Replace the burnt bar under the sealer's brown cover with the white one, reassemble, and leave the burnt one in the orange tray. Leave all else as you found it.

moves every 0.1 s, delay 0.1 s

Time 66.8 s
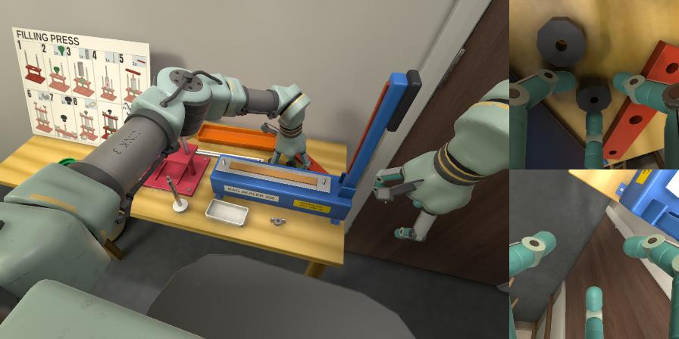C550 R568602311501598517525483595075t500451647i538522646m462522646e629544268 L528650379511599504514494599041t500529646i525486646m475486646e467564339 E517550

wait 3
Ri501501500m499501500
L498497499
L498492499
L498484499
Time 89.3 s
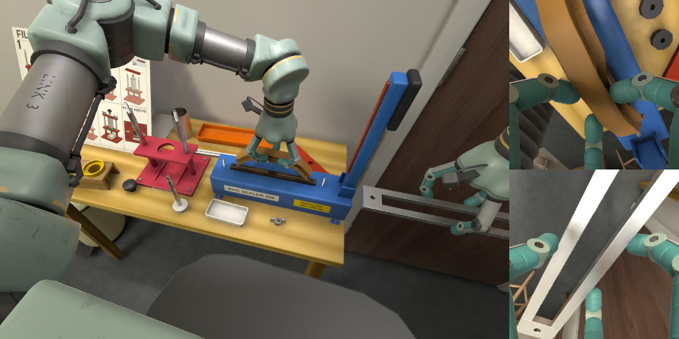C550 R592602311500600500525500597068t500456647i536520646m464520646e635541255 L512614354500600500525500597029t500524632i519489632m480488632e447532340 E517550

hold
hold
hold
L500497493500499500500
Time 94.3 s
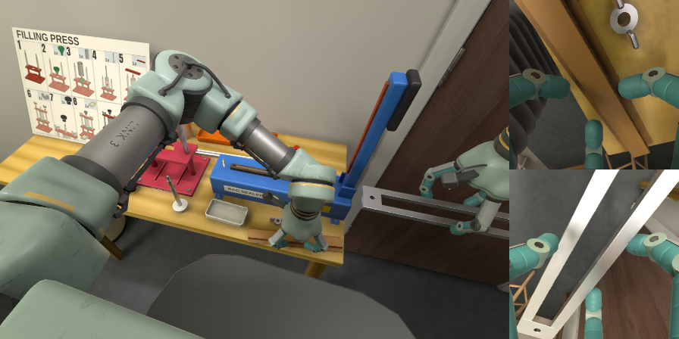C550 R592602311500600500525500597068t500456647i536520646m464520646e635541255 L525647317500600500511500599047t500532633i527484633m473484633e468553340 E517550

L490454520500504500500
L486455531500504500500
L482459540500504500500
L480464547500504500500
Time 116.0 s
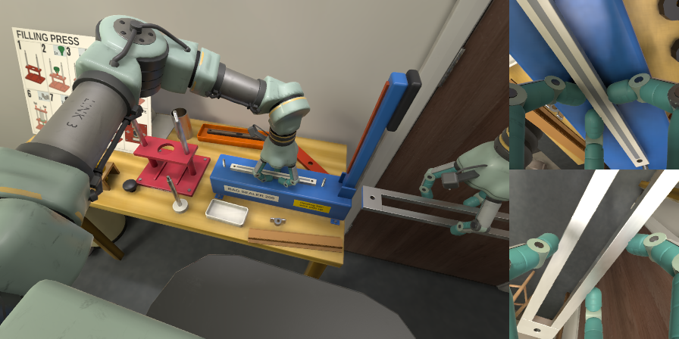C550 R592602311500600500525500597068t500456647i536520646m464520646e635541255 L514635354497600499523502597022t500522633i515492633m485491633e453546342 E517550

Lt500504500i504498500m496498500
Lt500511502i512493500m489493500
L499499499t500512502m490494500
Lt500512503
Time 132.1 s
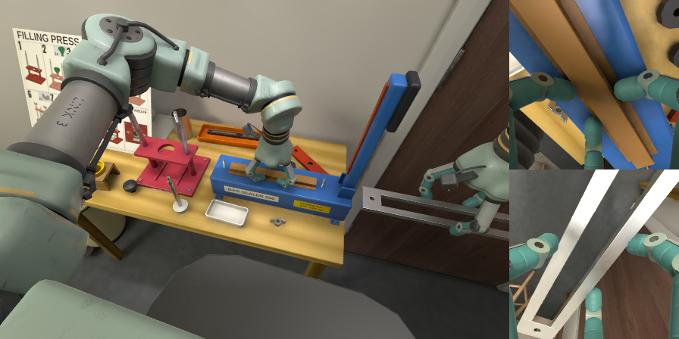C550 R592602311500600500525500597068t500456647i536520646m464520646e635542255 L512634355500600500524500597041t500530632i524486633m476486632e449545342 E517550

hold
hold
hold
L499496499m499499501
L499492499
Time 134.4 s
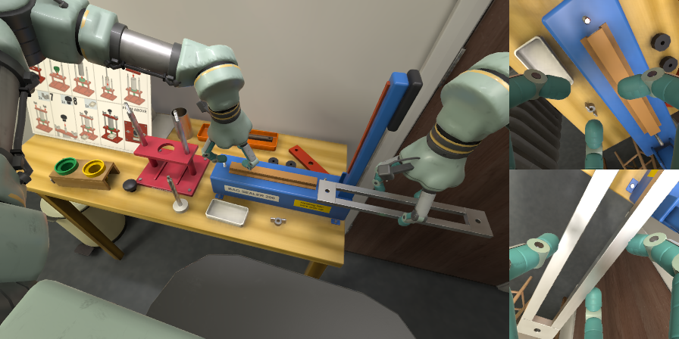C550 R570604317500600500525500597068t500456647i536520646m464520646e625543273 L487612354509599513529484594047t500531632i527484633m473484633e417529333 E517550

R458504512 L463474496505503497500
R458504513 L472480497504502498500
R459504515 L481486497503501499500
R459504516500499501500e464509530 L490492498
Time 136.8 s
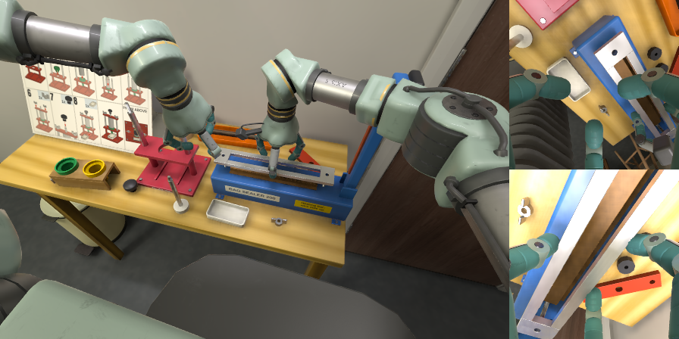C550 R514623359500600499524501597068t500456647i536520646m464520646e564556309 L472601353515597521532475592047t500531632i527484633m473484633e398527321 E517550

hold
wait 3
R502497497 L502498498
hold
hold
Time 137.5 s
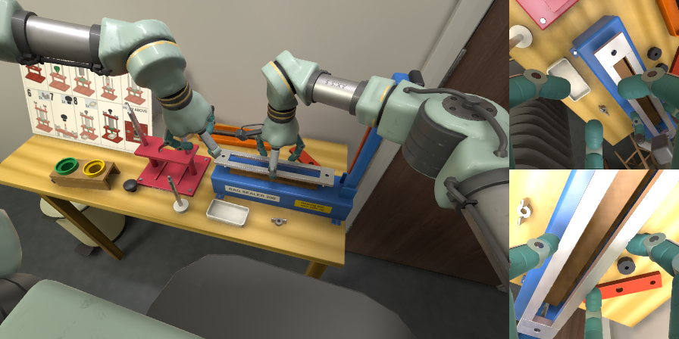C550 R515623359500600499525501597068t500456647i536520646m464520646e564556309 L472601353515597521531475592047t500531632i527484633m473484633e398527321 E517550

R501498498
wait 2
Lt500501501i501500501
R501498498 Lt500508507i507496507m493496507
Lt500521513i522487514m478487514
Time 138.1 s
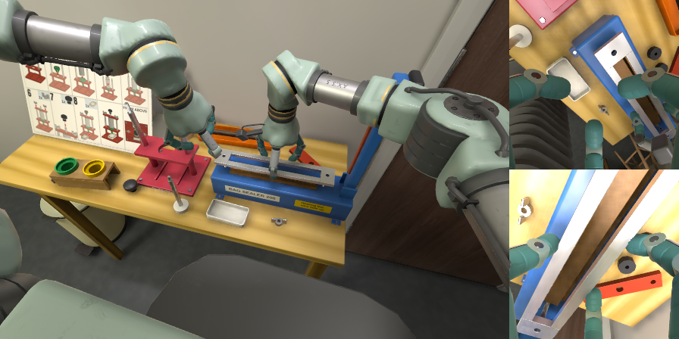C550 R515623359500600499525501597068t500456647i536520646m464520646e564556309 L472601352515597521531475592051t500533635i529483635m471483635e398527321 E517550

Lt500538513i535480513m465480513
Lt500539507i532482507m469482507
Lt500527501i523487500m477487500
Lt500514498
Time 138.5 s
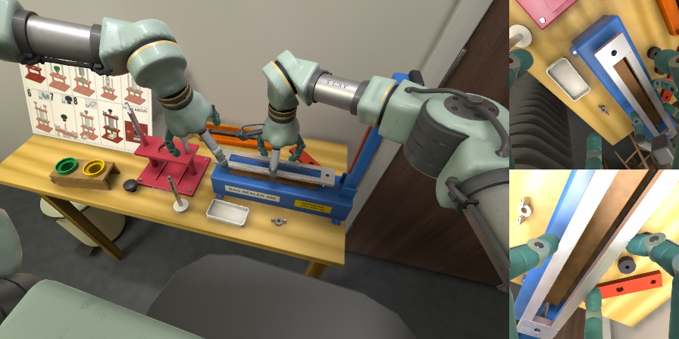C550 R515623359500600499525501597068t500456647i536520646m464520646e564556309 L472601352515597521531475592137t500577648i566462648m434462648e398527321 E517550

hold
hold
R501501498 Lt500492500i495503500m505503500
R501503499501500500500 Lt500485500i490506500m510506500
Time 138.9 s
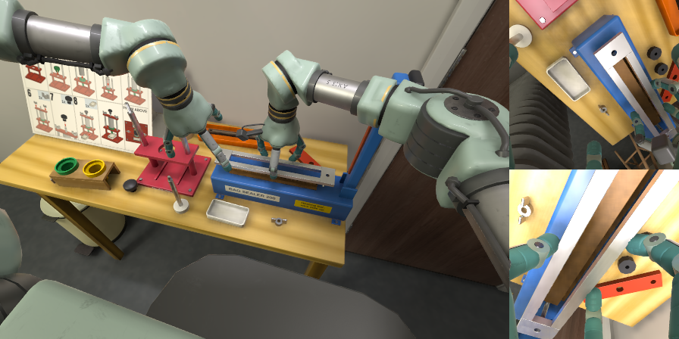C550 R515623359500600499525501597068t500456647i536520646m464520646e564556309 L472601352515597521531475592142t500580647i569460647m430460647e398527321 E517550

R501505499 Li490505500m510506500
R501504499 Lt500492499i491505499m509505499
R501505498 Lt500495500i491505500m509505500
R500505498 Lt500496501i491505500m510505500
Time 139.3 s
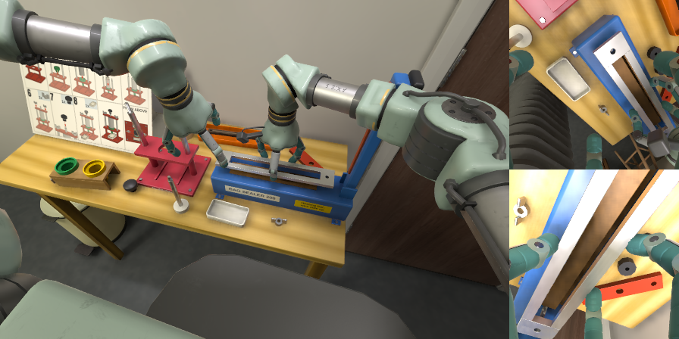C550 R515625359500600500525500597068t500456647i536520646m464520646e564557309 L472601352515597521531475592114t500565646i556468647m444467647e398527321 E517550

R500506498 Lt500495500i490506500m510506500
R500507498 Lt500494500i490506500m510506500
R501508498 Lt500493500i490506500m510506500
R501509498 Lt500492500i490506500m510506500
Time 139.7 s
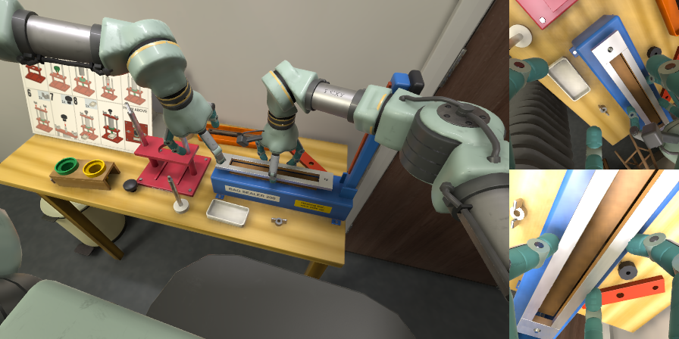C550 R515629359500600500524500597068t500456647i536520646m464520646e564559308 L472601353515597521531475592091t500558647i544474647m456474647e398527321 E517550

R501508498 Lt500492500i490506500m510506500
R501506498 Lt500492500i489506500m510506500
R501503499 Lt500492500i489506500m511506500
Lt500489500i490506500m510506500
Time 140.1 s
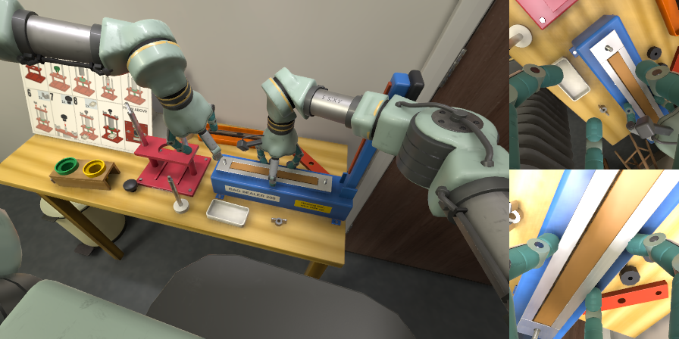C550 R515631359500600500525500597068t500456647i536520646m464520646e564561308 L472601352515597521531475592066t500548647i532482647m468481647e398527321 E517550

Lt500488500i495503500m505503500
Lt500488500i496502500m504502500
Lt500494500
Lt500499499i496502499m505503499
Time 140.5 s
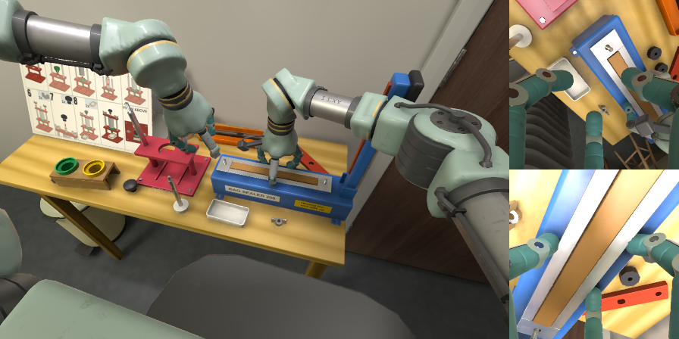C550 R515632359500600500524500597068t500456647i536520646m464520646e563561308 L472601353515597521531475592047t500534647i526485647m474485647e398527321 E517550

Rt500505499i497496499m503497499 Lt500496500i499500500m501500500
Rt500501500i499500500m500500501 Lt500497499i497502499m503502499
Rt500499500i501501500m499501500
Rt500498500i503501500m497501500 Lt500499500i501500500m499500500
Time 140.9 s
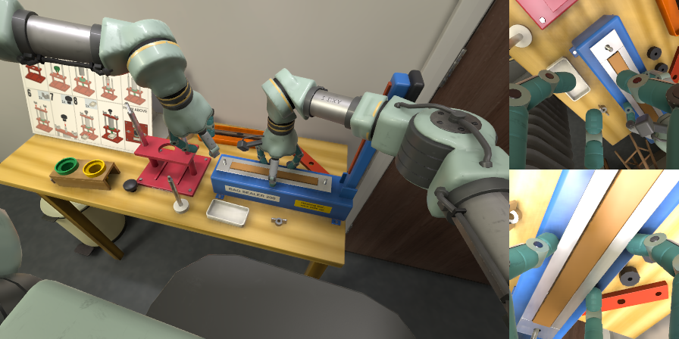C550 R515631359500600500525500597071t500454647i537521647m463521647e563561308 L472601353515597521531475592040t500532646i523487646m477487646e398527321 E517550

R501498498t500496500i504501500m496501500 Lt500499500i499500499m501500499
R501497498t500496500i504502500m496502500 Lt500499501i502499501m498498501
R501494498t500498500m497501500 Lt500499500i499501500m501501500
R500492498i502501500m497502500 Lm501501500
R500489498t500501500i501501500 Lt500499500i502499500m498499500
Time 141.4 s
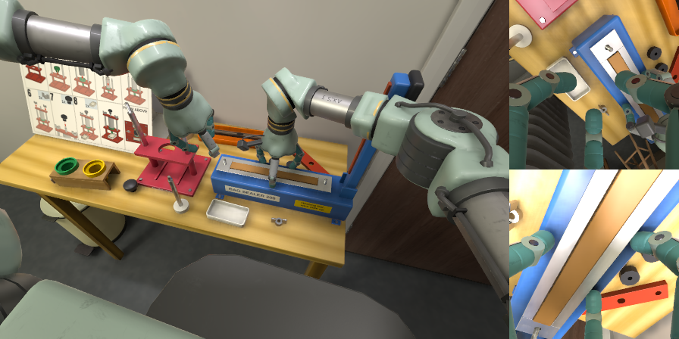C550 R515631359500600500525500597078t500451647i541523647m460522647e564560308 L472601353515597521531475592040t500530646i523487646m477486646e398527321 E517550

R500487498i501501500m499501500
R501487498
hold
hold
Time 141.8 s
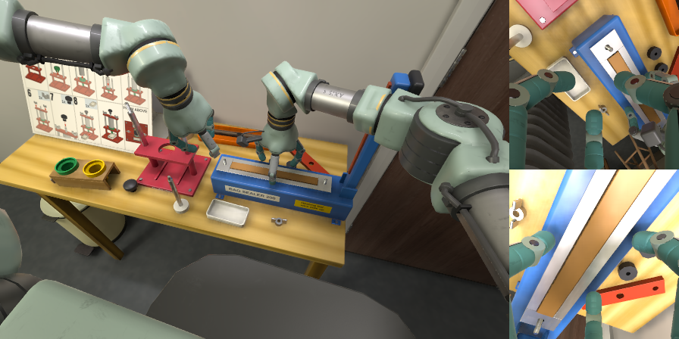C550 R515627359500600500524500597080t500452647i541524647m458523647e564558309 L472601353515597521531475592042t500530646i525486646m475485646e398527321 E517550

hold
hold
R504496493501500500500e506504499
R509493486502500500500 L502499499
R517489475503501500500 L506501501
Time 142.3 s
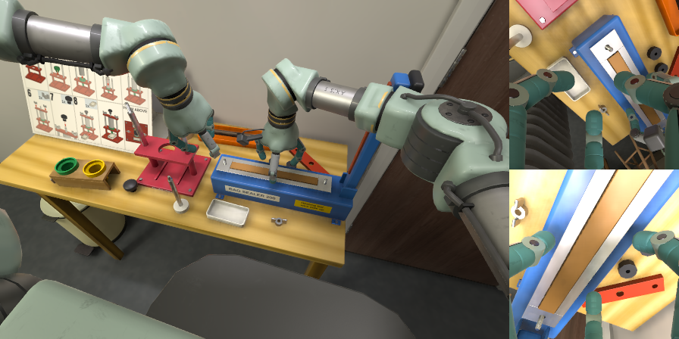C550 R515626358500600500525500597080t500452647i542524647m458524647e567558308 L472601353515597521531475592043t500530646i526485646m474485646e398527321 E517550

R525486466505501500500 L513503503500499500500
R533484458506500500500 L522508508499499500500
R539484453507500500500 L531512513498498500500e535503522
R544486453508500500500 L540517518497497500500e544504526
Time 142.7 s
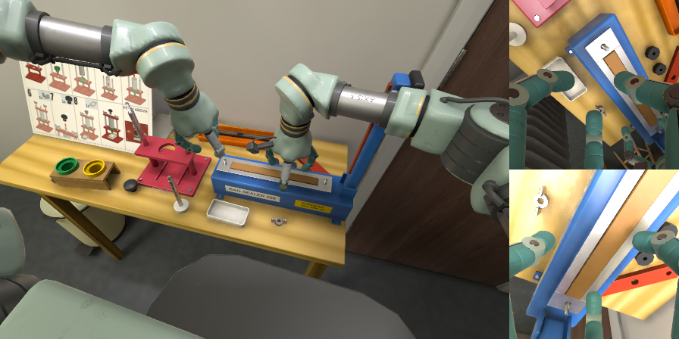C550 R522623349500600506525494597080t500452647i542524647m458524647e580556305 L475603354515597521531476592043t500530646i526485646m474485646e402527324 E517550

R548490454508500500500 L546519521496496500500
R551495458507500500500 L549521523496496500500
R554498462507500500500e559504461 L551521523496496500500
R557501466507500500500 L551522523497496500500
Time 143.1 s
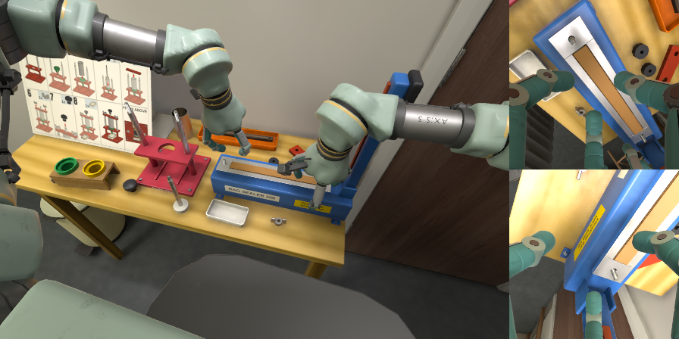C550 R540619333500599517525484595080t500452647i542524647m458524647e606554292 L492610362513598516527481594043t500530646i526485646m474485646e422530335 E517550

R559502469507500500500 L550522523497496500500
R561503473507500500500 L550523523496496500500
R562502476508500500500 L550523522496496500500
R563502478508500500500 L549526521496496500500
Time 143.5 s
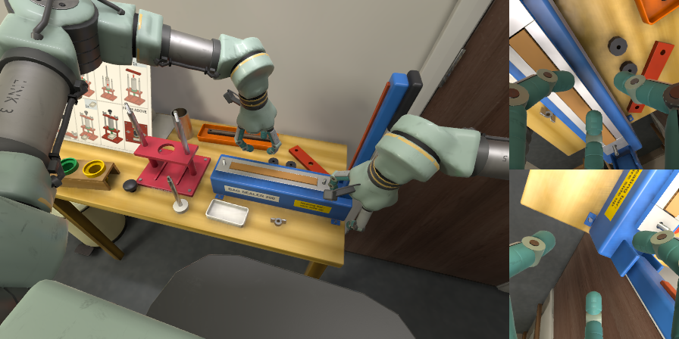C550 R560620323500597525525475594080t500452647i542524647m458524647e625556274 L509619371512599511522486597043t500530646i526485646m474485646e442538340 E517550

R563502480508500500500 L547530518497497500500
R562502480508500500500 L541535515497497500500
R561503481507500500500 L533539511497496500500
R557502482507500500500 L521541507497496499500
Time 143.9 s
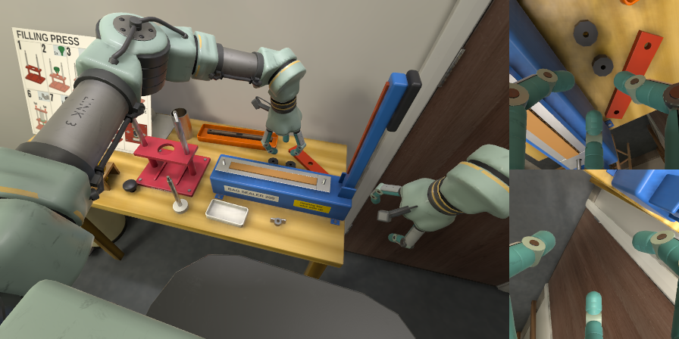C550 R582621317499594535525466591080t500452647i542524647m458524647e638556250 L525630377511599507518491598043t500530646i526485646m474485646e461550341 E517550

R550502484506500499500 L510539503498497499500
R538501488505500499500 L502532501
R526500491503500499500 L498522500500499500500
R514500495502500500500 L498512499
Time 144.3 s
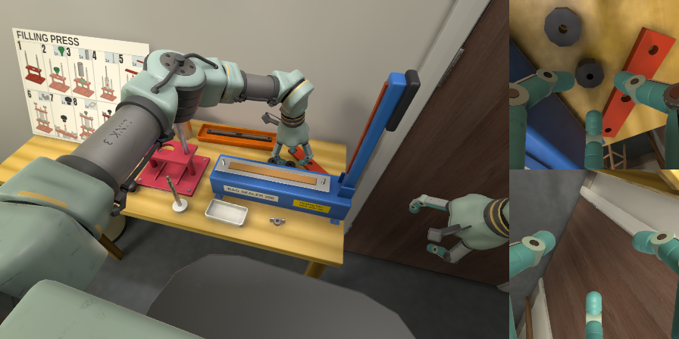C550 R599622312500591541525460588080t500452647i542524647m458524647e642557232 L529643379511599504515494599043t500530646i526485646m474485646e466560340 E517550

hold
hold
hold
R498498499
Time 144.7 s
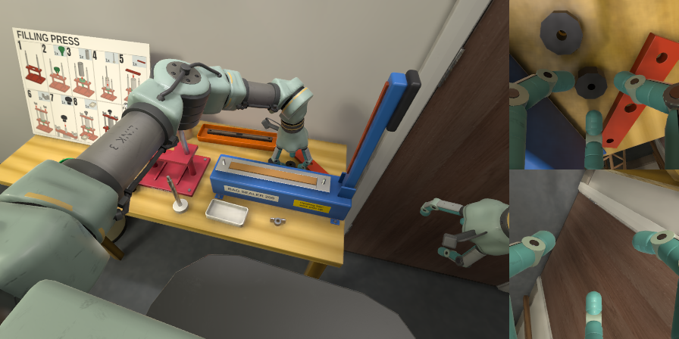C550 R602623311499591542525459588080t500452647i542524647m458524647e643557230 L529646379511599505515494599043t500530646i526485646m474485646e467561340 E517550

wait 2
R498498500 L498498499
R496498500 L497498499
L496498499
hold
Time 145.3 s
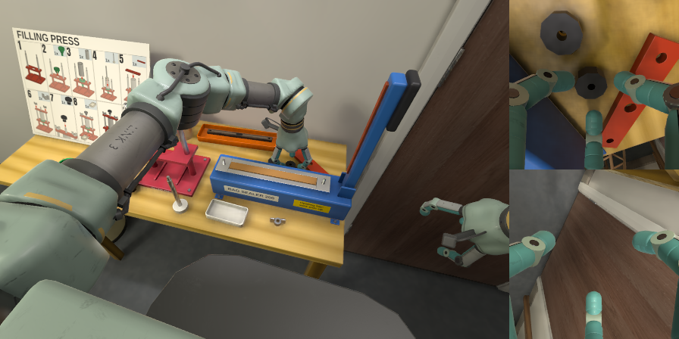C550 R601623311499591542525459588080t500452647i542524647m458524647e643557231 L528645379511599505515494599043t500530646i526485646m474485646e467560340 E517550

hold
L499499499
hold
hold
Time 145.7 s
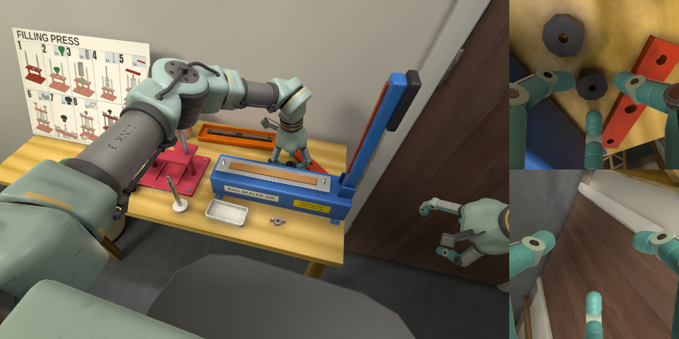C550 R601622311500591542525459588080t500452647i542524647m458524647e643557231 L528645379511599505515494599043t500530646i526485646m474485646e467560340 E517550

L499502498
L498506498
L498509498
L498509498
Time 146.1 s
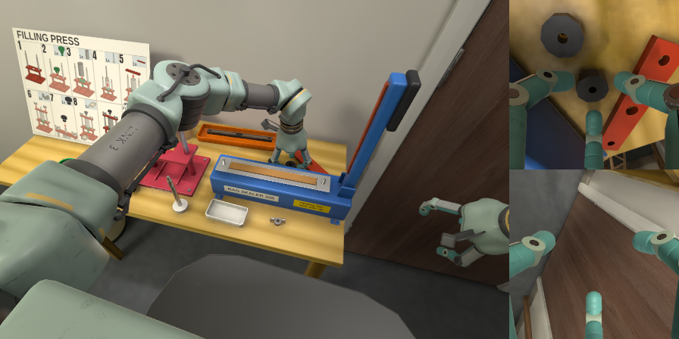C550 R601623311500591542525459588080t500452647i542524647m458524647e643557231 L528648379511599504515494599043t500530646i526485646m474485646e467562340 E517550

L499506498
hold
L499500499
hold
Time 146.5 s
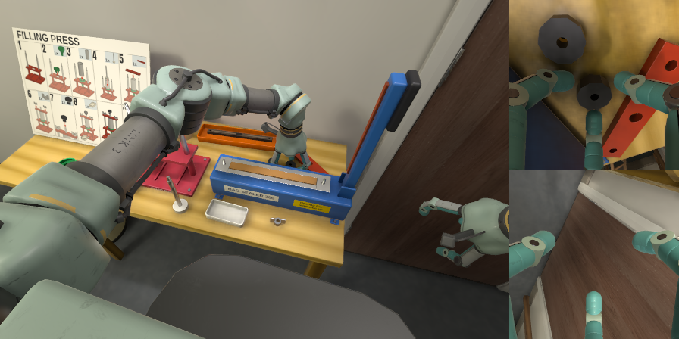C550 R601623311500591542525459588080t500452647i542524647m458524647e643557231 L528649379511599505515494599043t500530646i526485646m474485646e467563339 E517550

hold
Lt500497500i497501500m502501500
L499499498500500499500t500495500i496502500m504502500
Li496502500
Lt500495500i496503500m504502500
L498498499t500496500i496503500m504502500
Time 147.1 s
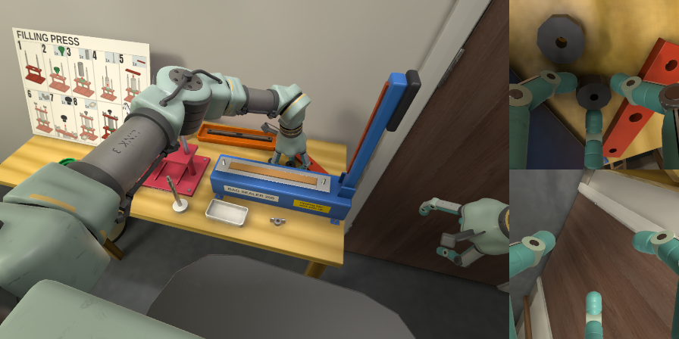C550 R601623311500591542525459588080t500452647i542524647m458524647e643557231 L529650379512599504515494599035t500525646i522487647m478487646e467563339 E517550

Lt500495500i496503500m504502500
L498495499t500501500i501500500m504503500
L498491499t500499500i498501499m501501500
L498485499t500494498i492505497m505503498
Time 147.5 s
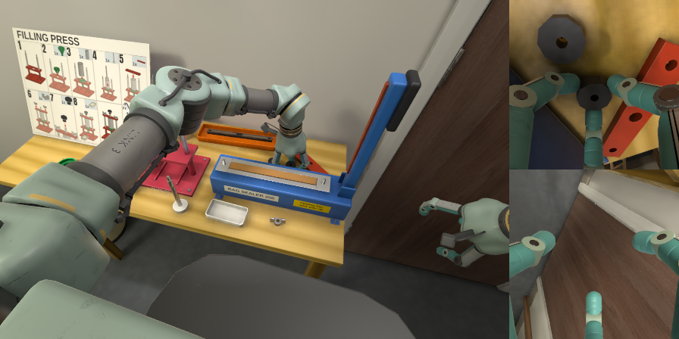C550 R601623311500591542525459588080t500452647i542524647m458524647e643557231 L528649379512599504515494599031t500524647i521488647m481489647e467563340 E517550

L498481499t500490496i488507494m509505495
L499481499i489507495
L499484499
L499490498
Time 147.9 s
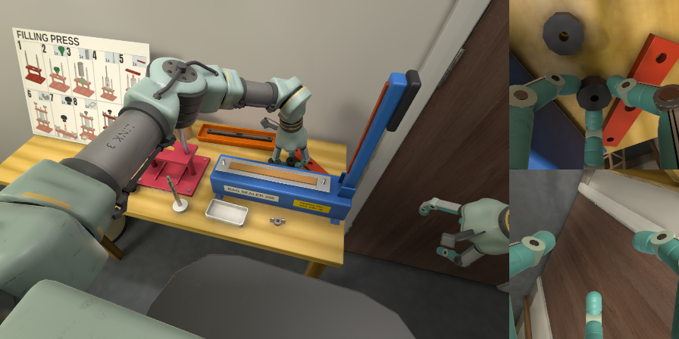C550 R601623311500591542525459588080t500452647i542524647m458524647e643557231 L528644379512599505515494599028t500522646i519489646m481489646e465559340 E517550

hold
hold
hold
L498494499500502500500
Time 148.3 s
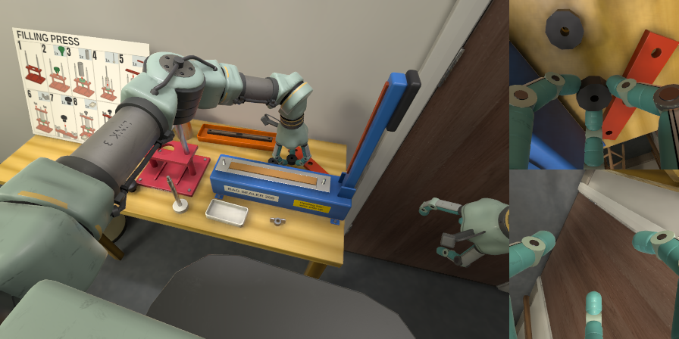C550 R601623311500591542525459588080t500452647i542524647m458524647e643557231 L528642379512599504515494599028t500522646i519489646m481489646e465558340 E517550

L499488499500504500500
L500479497500507500500
L501473493500511500500
L503470488500515500500
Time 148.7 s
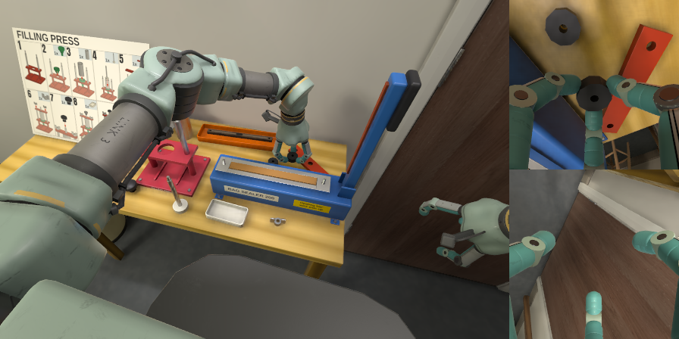C550 R601623311500591542525459588080t500452647i542524647m458524647e643557231 L529637378512599504522494597028t500522646i519489646m481489646e465554341 E517550

L506470484500518500500
L508471480500520500500
L510471477500521500500
L511470474500522500500
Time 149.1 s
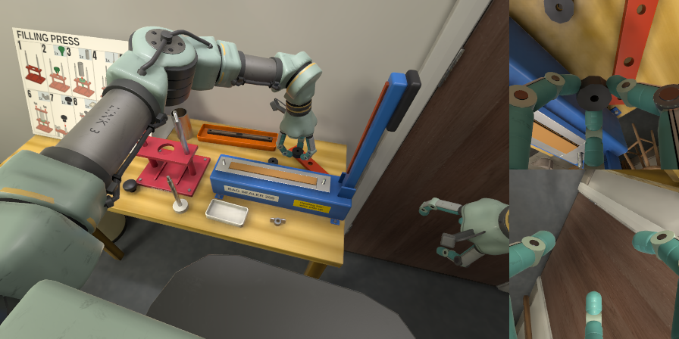C550 R601622311500591542525459588080t500452647i542524647m458524647e643557231 L531628373512599501540494591028t500522646i519489646m481489646e464549341 E517550

L511471473499522500500
L512473472499522500500
L512476472499522500500
L515481468500522500500
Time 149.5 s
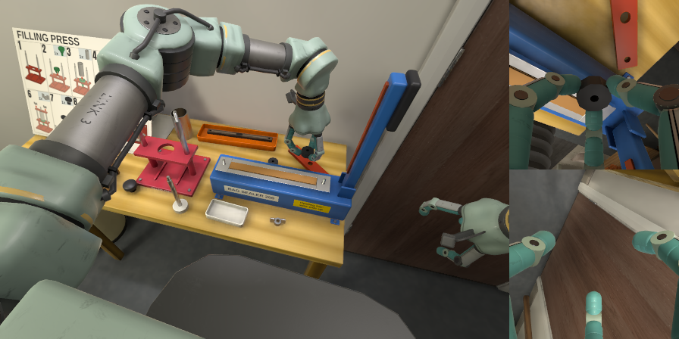C550 R601623311500591542525459588080t500452647i542524647m458524647e643557231 L536618363512599497565494575028t500522646i519489646m481489646e465541340 E517550

L517487466500521500500
L517496466500519500500
L515504471500517500500
L511511478500515500500
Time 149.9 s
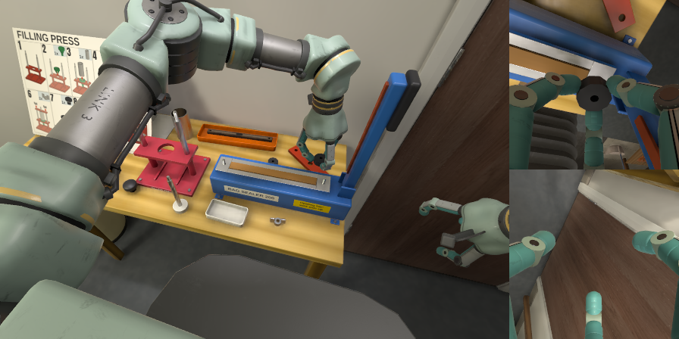C550 R601623311499591542525459588080t500452647i542524647m458524647e643557231 L542615353511599495580494560028t500522646i519489646m481489646e468538339 E517550

L508515485500513500500
L503515492500509499500
L501512496500506499500
L499507499
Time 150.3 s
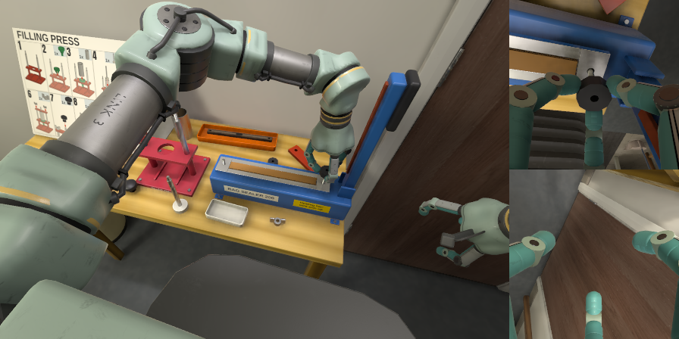C550 R601623311500591542525459588080t500452647i542524647m458524647e642557231 L545620348510599493588494548028t500522646i519489646m481489646e472541338 E517550

hold
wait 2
L498499499
L498500499
hold
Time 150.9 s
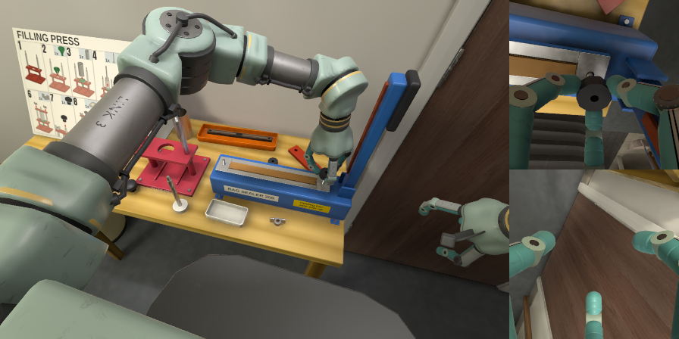C550 R601623311499591542525459588080t500452647i542524647m458524647e642557231 L545622348511599493588494546028t500522646i519489646m481489646e472542339 E517550

L498501499
L498501499
L498502499
L498502499
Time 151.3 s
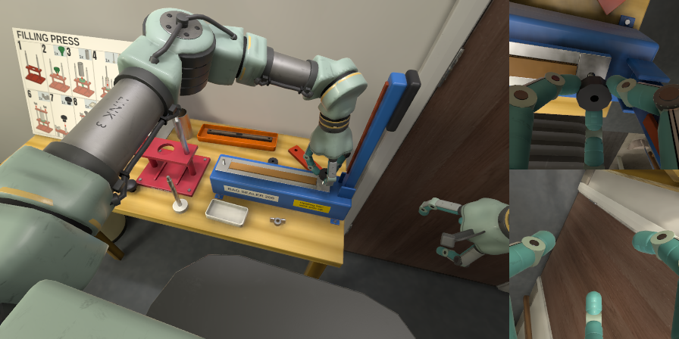C550 R601623311500591542525459588080t500452647i542524647m458524647e643557231 L545623348511599493588494546028t500522646i519489646m481489646e472543339 E517550

L498502499
hold
hold
L499499499
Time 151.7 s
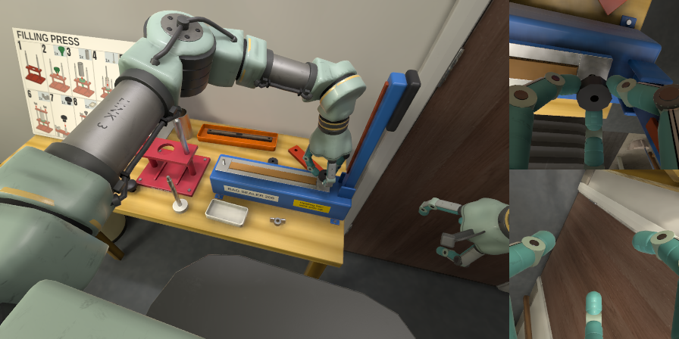C550 R601623311500591542525459588080t500452647i542524647m458524647e642557231 L544624348511599493588494546028t500522646i519489646m481489646e472543339 E517550

hold
hold
hold
L498500499500493500500
L498501499500486500500
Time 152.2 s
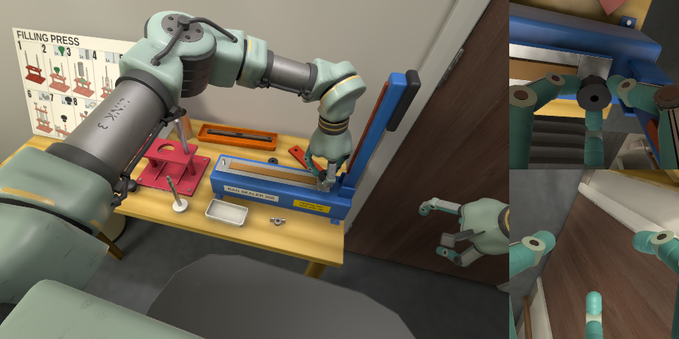C550 R601623311500591542525459588080t500452647i542524647m458524647e642557231 L545624348511599493588494547028t500522646i519489646m481489646e472543339 E517550

L498503499500481500500
L498503499500479500500
L498504498500479500500i491507496m509504496
L498503498500479500500
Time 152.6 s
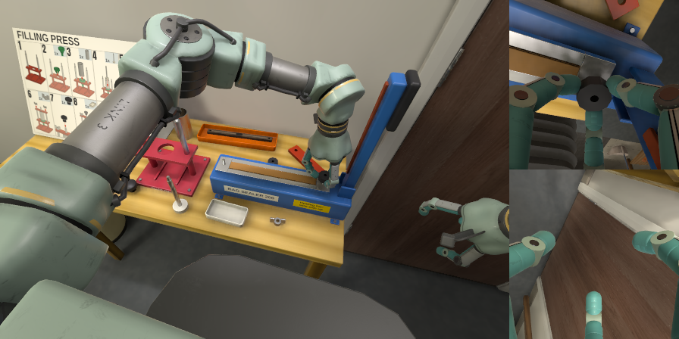C550 R601623311499591542525459588080t500452647i542524647m458524647e642557231 L544625348512599495576494565028t500522646i519489646m481489646e471544339 E517550

L498503499501479500500
L498502499500479500500i489506495m510504496
L497501499500479500500
L497501499500481500500t500491497i487505495m510507496
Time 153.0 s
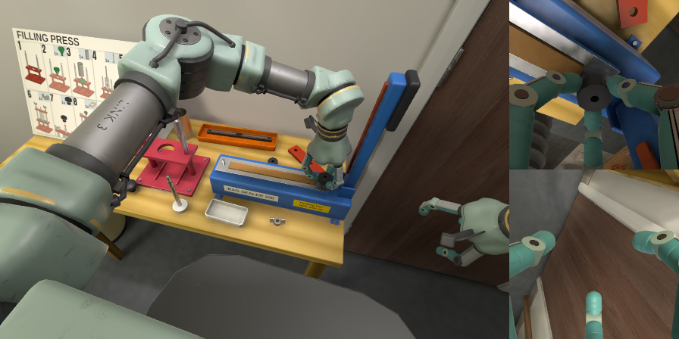C550 R601623311499591542525459588080t500452647i542524647m458524647e642557231 L545626348512599498560494580028t500522646i520491646m482488646e471545339 E517550

L497501500500492500500t500489496i484504494m510509495
L497501500500506500500i482503494m509510495
L497501500500516500500t500489495i482502493m508511495
L497501500500520500500
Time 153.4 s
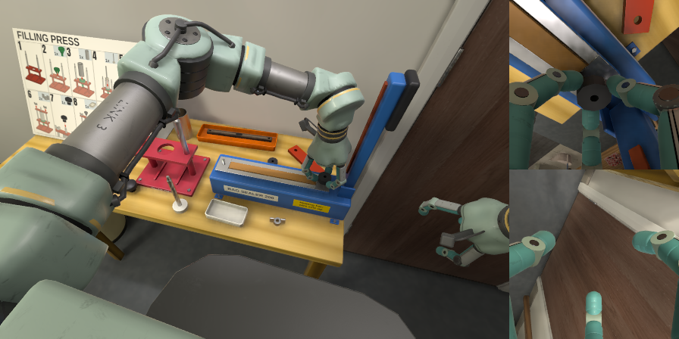C550 R601623311499591542525459588080t500452647i542524647m458524647e642557231 L545626348513599500553494585027t500522646i521492646m484487646e470545339 E517550

L497501500500521500500
L497501500500521500500
L498501500500521501500
L498500499500521501500i487506495m514507494
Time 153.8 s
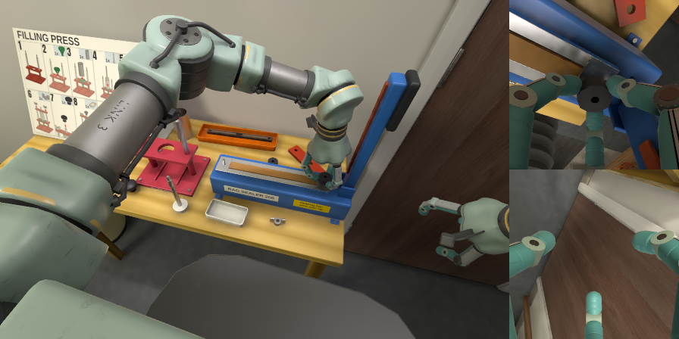C550 R601623311500591542525459588080t500452647i542524647m458524647e642557231 L545626348512599497572493569027t500521646i518488646m480491646e471545339 E517550

L498500499500522500500
L498500499500521500500i489508495m516505493
L498500499500515500500
hold
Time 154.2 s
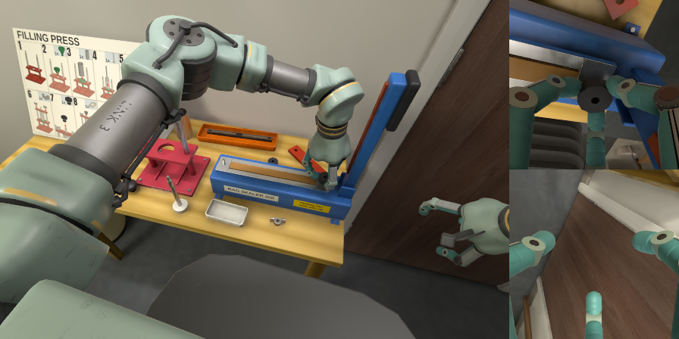C550 R601623311499591542525459588080t500452647i542524647m458524647e642557231 L545626348511599494586494550027t500521646i517488646m480490646e472545339 E517550

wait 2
Lt500492497i491506496m512504495
Lt500497499i497502499m504501499
Lt500501500i501500500m499500500
Lt500502500i502499500m498499500
Lt500503500i503498500m498498500
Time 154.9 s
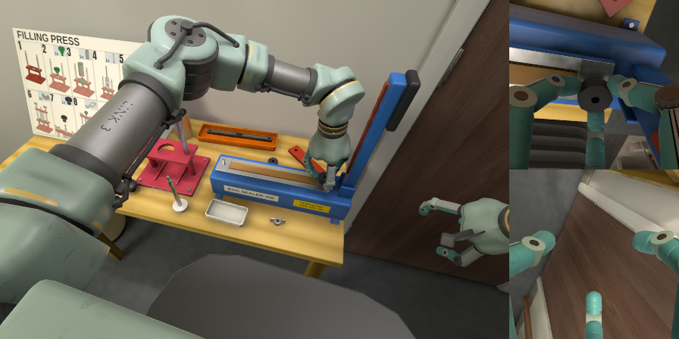C550 R601623311500591542525459588080t500452647i542524647m458524647e642557231 L544626348510599494588494547031t500523646i519488646m478490646e472545339 E517550

Lt500504500i504498500m497498500
Lt500505500i505498500m497497500
L499499499m498497500
hold
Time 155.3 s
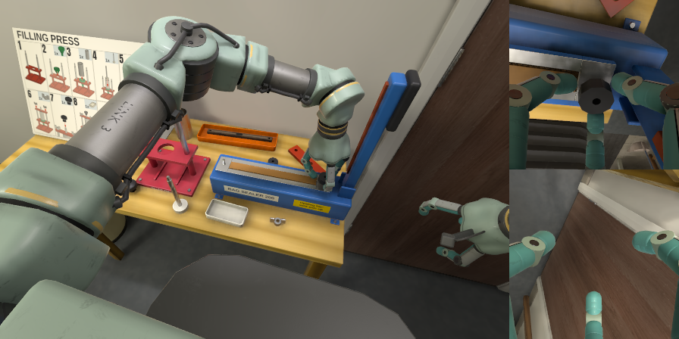C550 R601623311500591542525459588080t500452647i542524647m458524647e642557231 L544627348510599494588494547040t500528646i524486646m475487646e472545339 E517550

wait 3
L499497499
L499492499i501500500
L498485499
L496479500500497500500
